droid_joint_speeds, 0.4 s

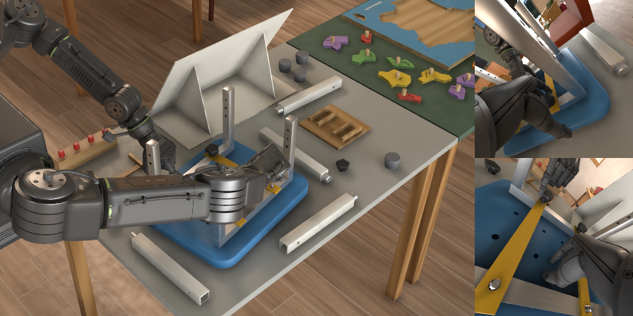R joints 74 23 -108 50 135 -47 -80, 587 -105 42, 0 0 -100, 10 100 0, 9, tips 13 23 104, 13 53 104, 5 36 62, -8 34 55, -18 33 50. L joints 89 34 -124 101 85 -19 -4, 470 49 84, 0 -1 -100, -32 95 -1, 51, tips 12 2 105, 13 -87 104, 5 -37 62, -9 -34 55, -18 -32 50. Torso joints 704. Base. Camera -219 -962 1203, 51 55 -66, 74 -68 1

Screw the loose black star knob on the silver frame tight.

[-0.01, -0.01, 0.01, -0.03, 0.01, -0.01, -0.02, 0.81, 0.000, 0.000, 0.000, 0.000, 0.003, 0.003, 0.000, 0.000, 0.000, 0.000, 0.000, 0.000, 0.000, 0.000, 0.000, -0.12, 0.12, 0.17, -0.21, 0.57, -0.14, -0.74, 0.43, 0.000, 0.000, 0.000, 0.001, 0.010, 0.001, 0.000, 0.000, 0.000, 0.000, 0.000, 0.000, 0.000, 0.000, 0.000, 0.000, 0.000, 0.000, 0.000]
